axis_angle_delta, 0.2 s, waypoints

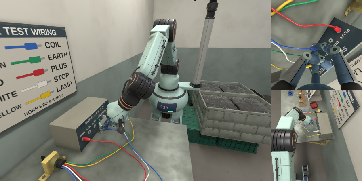R 553 -241 856, -1 -62 -79, -1 -79 62, 16, tips 0 28 101, 10 -1 144, -10 -1 144. Base. Camera 959 5 1204, -89 -24 -38, -26 97 -2

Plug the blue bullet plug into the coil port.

gripper: 1.2; thumb: 0.0 -0.1 0.0; index: -1.7 -0.1 -0.9; middle: 1.6 -0.2 -0.9
base: 0.0 0.0 0.0
